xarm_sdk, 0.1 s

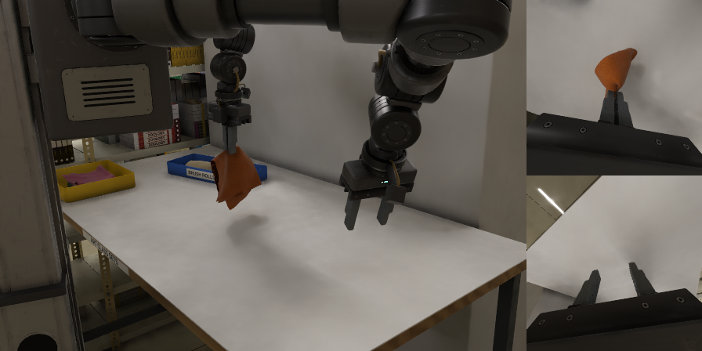R 448 -194 173, 2 40 -92, -100 4 -1, 52. L 348 342 192, -2 5 -100, 51 -86 -5, 3. Base. Camera 22 -938 514, 29 91 -29, 95 -32 -4
right.set_servo_cartesian([447.5, -193.9, 172.9, -179.5, 23.7, -92.3])
right.set_gripper_position(400)
left.set_servo_cartesian([347.8, 341.9, 191.6, -177.0, -0.6, 30.4])
left.set_gripper_position(26)
base.move(0.0, 0.0, 0.0)

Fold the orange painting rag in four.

right.set_servo_cartesian([449.1, -190.8, 173.6, -180.1, 25.1, -93.1])
left.set_servo_cartesian([356.9, 332.4, 199.4, -177.5, -0.6, 32.4])
left.set_gripper_position(4)
